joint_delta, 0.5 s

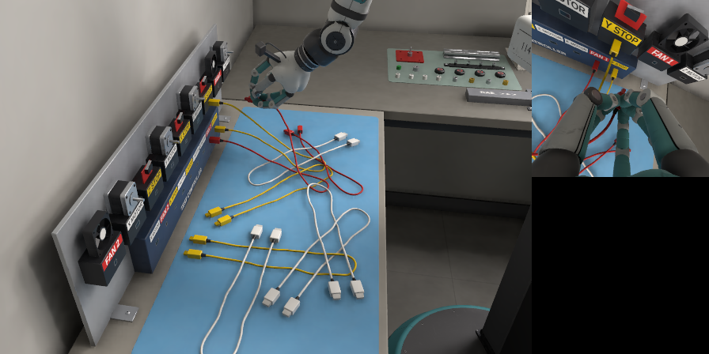R joints 35 51 111 -11 -29 116, 602 -352 148, 65 -34 -68, -65 -71 -26, 5, tips 0 -9 143, 8 -3 142, 5 7 143, -3 13 145, -11 -9 144. Torso joints 896. Camera 723 708 688, -10 -80 -59, -99 14 -1

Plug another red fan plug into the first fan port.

R563573340243527629502t500515490i479507483m486481482r510473479l524515480
